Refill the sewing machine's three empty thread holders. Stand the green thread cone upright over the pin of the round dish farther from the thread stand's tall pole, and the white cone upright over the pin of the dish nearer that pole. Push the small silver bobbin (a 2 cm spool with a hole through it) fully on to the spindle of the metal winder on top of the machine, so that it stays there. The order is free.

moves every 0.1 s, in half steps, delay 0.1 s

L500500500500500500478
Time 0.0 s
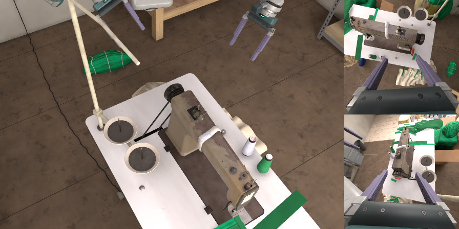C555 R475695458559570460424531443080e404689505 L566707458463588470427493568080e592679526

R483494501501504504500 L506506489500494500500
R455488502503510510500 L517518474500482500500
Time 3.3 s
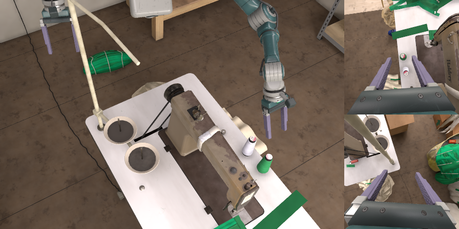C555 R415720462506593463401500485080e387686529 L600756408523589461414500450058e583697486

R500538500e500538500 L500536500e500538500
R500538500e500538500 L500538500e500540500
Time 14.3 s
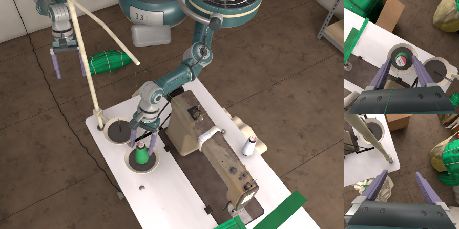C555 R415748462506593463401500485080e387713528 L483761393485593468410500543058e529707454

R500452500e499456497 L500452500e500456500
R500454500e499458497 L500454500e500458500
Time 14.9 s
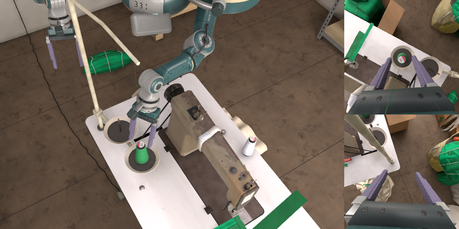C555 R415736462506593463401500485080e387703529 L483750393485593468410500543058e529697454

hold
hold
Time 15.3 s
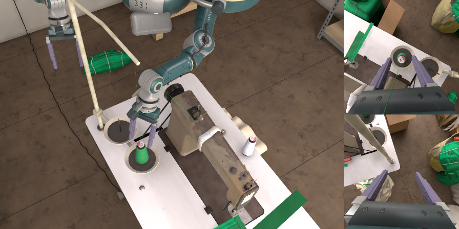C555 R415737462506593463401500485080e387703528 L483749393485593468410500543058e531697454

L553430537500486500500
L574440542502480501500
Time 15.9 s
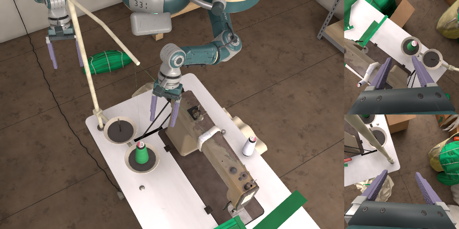C555 R415736462506593463401500485080e387703529 L507734405491593465403500524058e558698457

L612508538503476499500
L612514538503474499500
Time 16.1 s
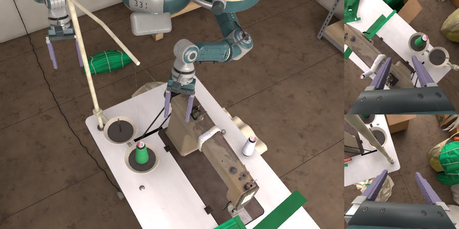C555 R415736462506593463401500485080e387703529 L518735409494593464401500515058e567698461

L612518538503474499500
L610522538503476499500
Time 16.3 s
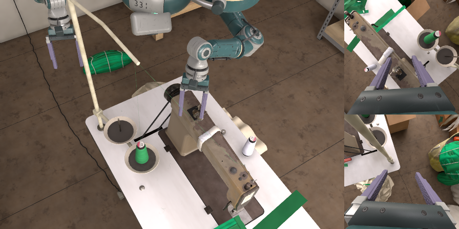C555 R415736462506593463401500485080e387703529 L530736413498593464400500506058e576698467

L608528537502476501500
L604536536502476501500
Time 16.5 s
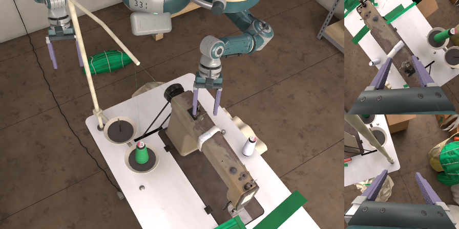C555 R415736462506593463401500485080e387703529 L542739417501593464400500497058e585696475

L603546533503474499500
L598552529503476499500
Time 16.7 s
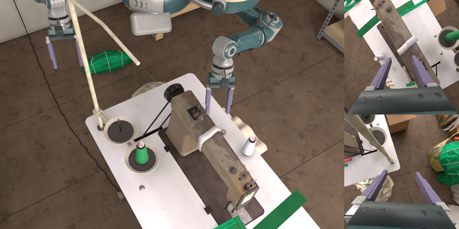C555 R415736462506593463401500485080e387703529 L553743420504594465401499488058e591692482

L591564525500476500500
L586574521500476500500
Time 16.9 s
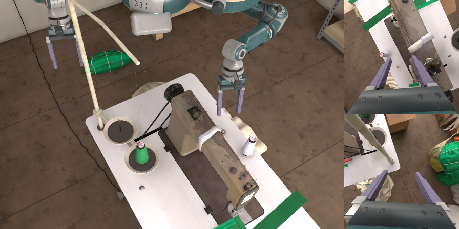C555 R415736462506593463401500485080e387703529 L564749423507594466402500479058e594688488

L576582518500476500500
L569586513500476500500
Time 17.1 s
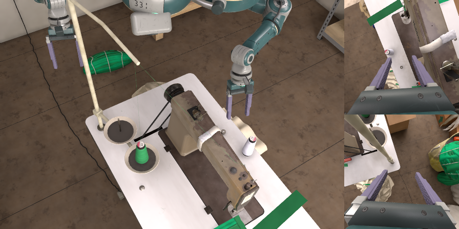C555 R415736462506593463401500485080e387703529 L572757425510594467404500471058e595687490

L563594507501476498500
L554592502501478498500
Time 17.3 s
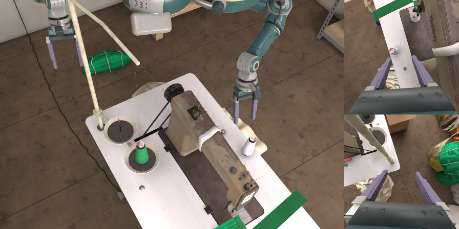C555 R415737462506593463401500485080e387703529 L580767426513594468408499462058e595689490

L539580497500482500500
L526560492500490500500
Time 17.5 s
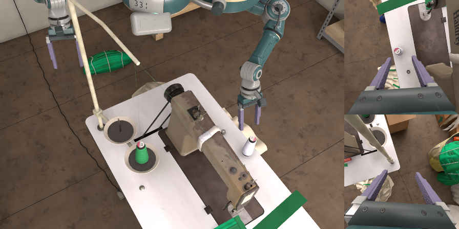C555 R415736462506593463401500485080e387703529 L585777426515594470411500455058e594694489

L511534493
hold
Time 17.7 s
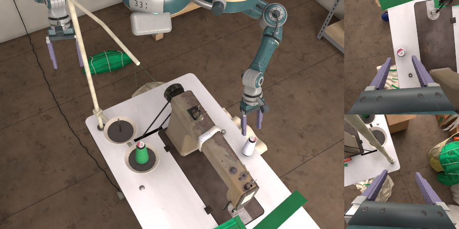C555 R415736462506593463401500485080e387703529 L587782425516594470412500452058e593697488

hold
hold
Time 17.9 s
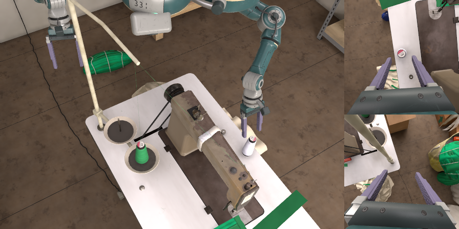C555 R415736462506593463401500485080e387703529 L587783425516594470412500452058e592697488

hold
hold
L503518492500498500500
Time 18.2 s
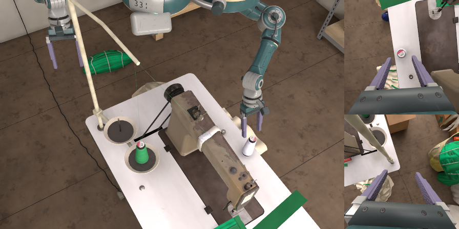C555 R415736462506593463401500485080e387703529 L587783425516594470412500452058e592697488

L506538487
L507548486
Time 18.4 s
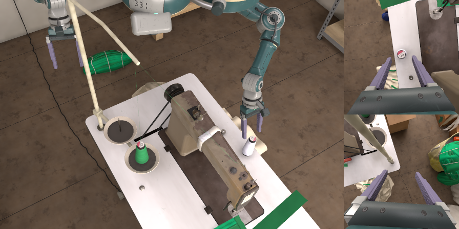C555 R415736462506593463401500485080e387703529 L588787423516594470412500452058e591701486

L509546486498500499462
L507540486
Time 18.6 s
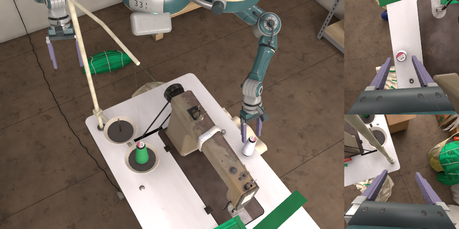C555 R415736462506593463401500485080e387703529 L589792422516594470413500452058e589704485

L506532489
L502518494
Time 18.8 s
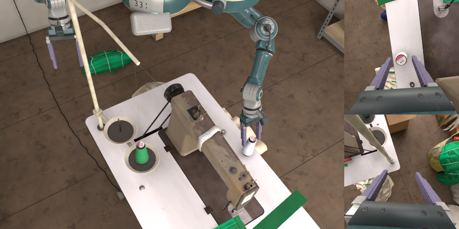C555 R415736462506593463401500485080e387703529 L589795421516594470412500452050e586707484

L501506498
hold
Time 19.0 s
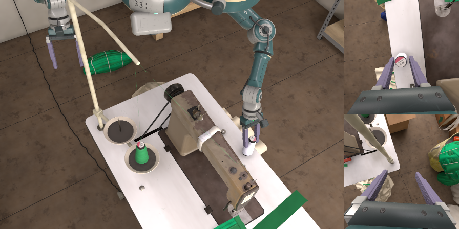C555 R415736462506593463401500485080e387703529 L589796421516594470412500452034e586708484

hold
L496468499501504498500
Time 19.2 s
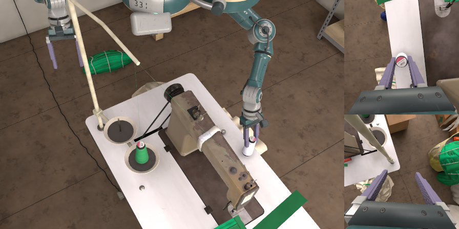C555 R415736462506593463401500485080e387703529 L589796421516594470412500452033e586708484

L492434497501508498500
L487408494500514500500
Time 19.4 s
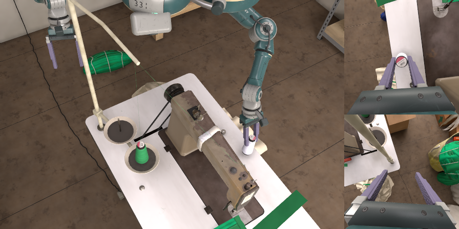C555 R415736462506593463401500485080e387703529 L589790420516594469411500454033e589704485

L477398492501520503500
L472394490502522501500
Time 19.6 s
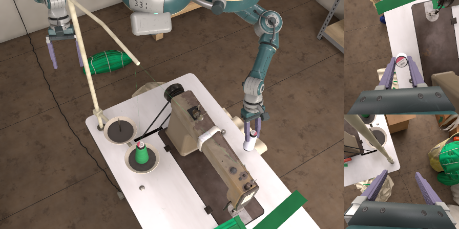C555 R415736462506593463401500485080e387703529 L586779420514594468408500461033e592698486

L470394490500522500500
L468392489500522500500
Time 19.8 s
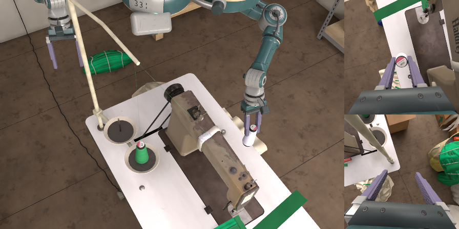C555 R415736462506593463401500485080e387703529 L583768419511594467405500468033e593692487

L465394490500522500500
L460396488502524501500
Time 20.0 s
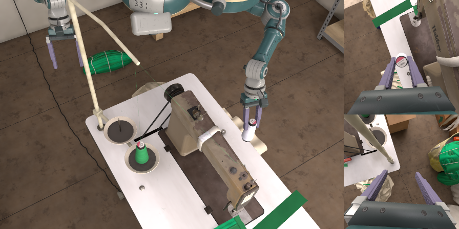C555 R415737462506593463401500485080e387703529 L580757418509594466403501476033e594689488

L453400488501524503500
L441404486499524502500
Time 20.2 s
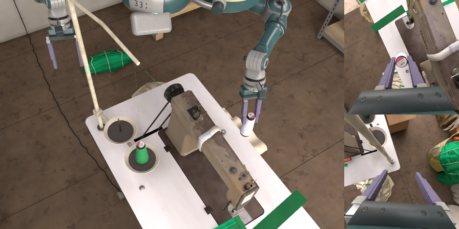C555 R415736462506593463401500485080e387703529 L575746416505594466401500484033e594687487

L433412486500522500500
L422424486500522500500
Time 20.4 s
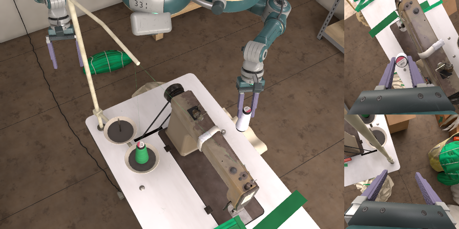C555 R415737462506593463401500485080e387703529 L568736415503594466400500493033e592689484

L412434485500522500500e464514443
L403450486500522500500
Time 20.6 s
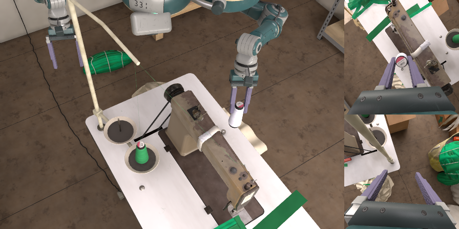C555 R415736462506593463401500485080e387703529 L558729414500594466400500501033e588690478

L399464487500522500500
L394476487499522502500
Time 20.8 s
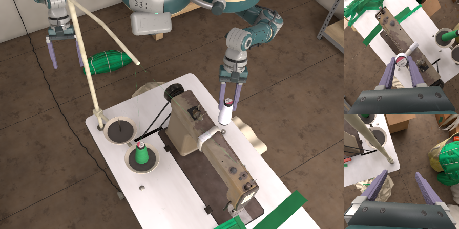C555 R415736462506593463401500485080e387703529 L548725413498594466400501509033e583692471

L390484488499522502500
L389492492499522502500e440500452
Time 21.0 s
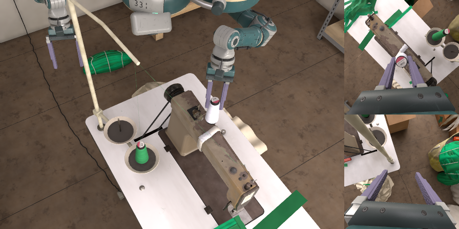C555 R415737462506593463401500485080e387703529 L536723412494594466401500517033e576692465

L387496497499524502500e439490456
L388502500500524500500
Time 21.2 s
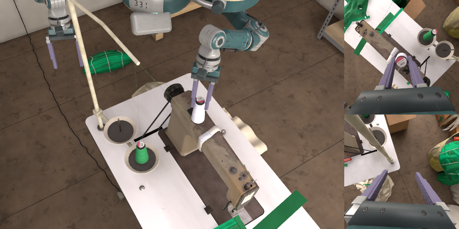C555 R415736462506593463401500485080e387703529 L524723411491594467403500525033e569692460

L391506505500522500500
L389510509499522502500
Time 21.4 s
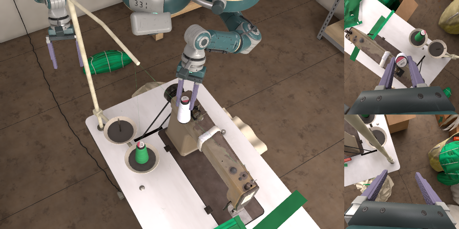C555 R415737462506593463401500485080e387703529 L512724412489594468406501533033e562692457

L390514513499522502500
L391520516499522502500
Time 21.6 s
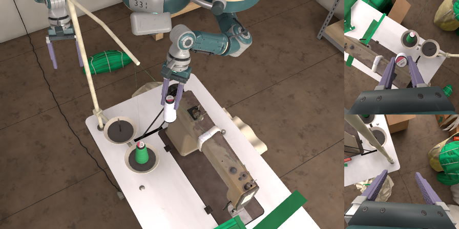C555 R415737462506593463401500485080e387703529 L500725413486594469409500541033e554692454

L394522519499522502500
L394526521499524502500
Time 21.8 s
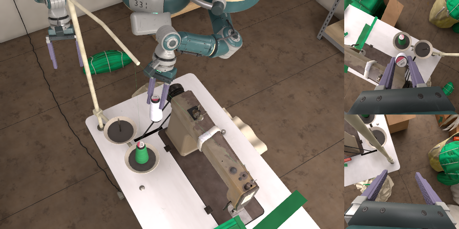C555 R415737462506593463401500485080e387703529 L489728416484594470412500548033e546693453

L397528522499524502500
L397530522499522502500
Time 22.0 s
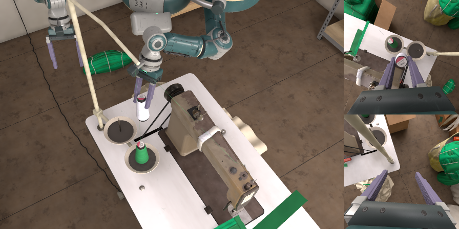C555 R415736462506593463401500485080e387703529 L478731418481594472417500556033e538694453

L404532520499520502500
L427530517499516502500
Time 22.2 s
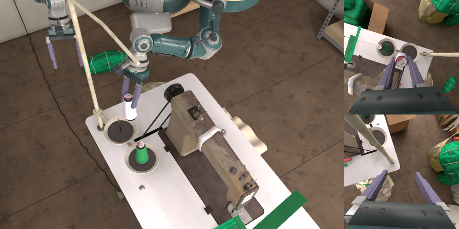C555 R415736462506593463401500485080e387703529 L467734420479594473421500562033e531694453

L452528511499512502500
L475516504
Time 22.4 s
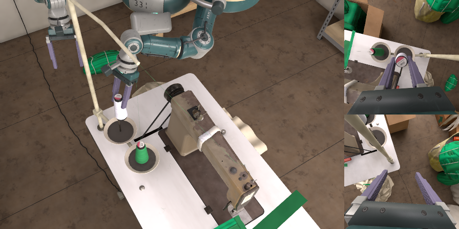C555 R415736462506593463401500485080e387703529 L462737422477594474424500565033e527695454

L491506501
hold
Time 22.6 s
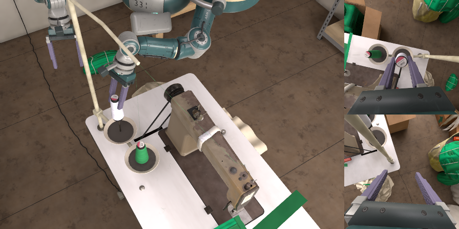C555 R415736462506593463401500485080e387703529 L461738422477594474425500566033e526695455

hold
L502516501503500499500
L504532501503500497500
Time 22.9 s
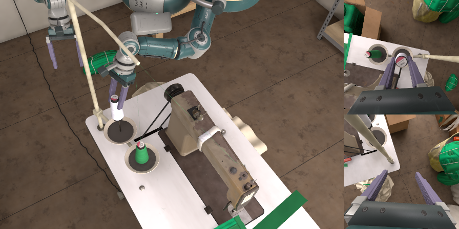C555 R415736462506593463401500485080e387703529 L461738422477594474425500566033e526696455

L502542501
L500544500
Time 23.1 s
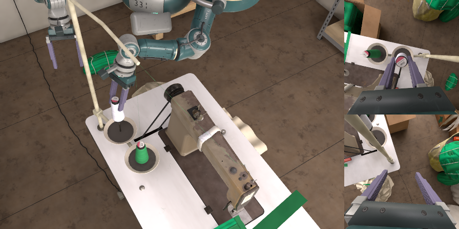C555 R415737462506593463401500485080e387703529 L461742422478594475425500566033e526698455

L500558500
L500568500
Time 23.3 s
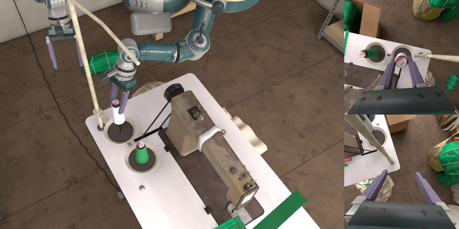C555 R415736462506593463401500485080e387703529 L461748422478594475425500566033e526700456

L500568500
L499556502
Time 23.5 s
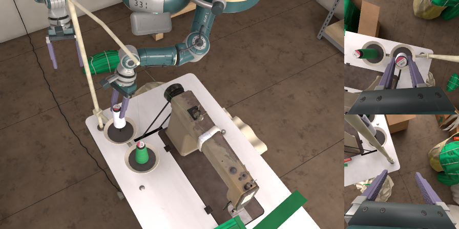C555 R415736462506593463401500485080e387703529 L461755422478594475425500566033e526704457

L500538500
L500522500500500500525
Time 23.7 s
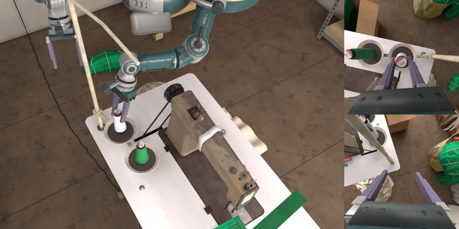C555 R415736462506593463401500485080e387703529 L461761422478594475425500566033e526706458

L500510500
hold
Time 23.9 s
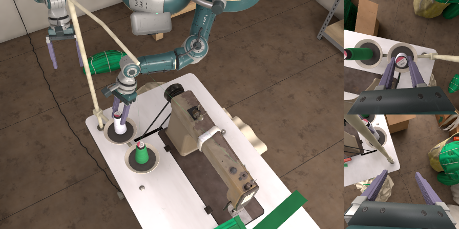C555 R415736462506593463401500485080e387703529 L461763422478594475425500566033e526706458

hold
hold
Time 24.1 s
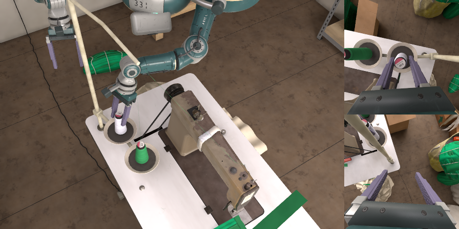C555 R415737462506593463401500485080e387703529 L461763422478594475425500566050e526706458

L500500500
hold
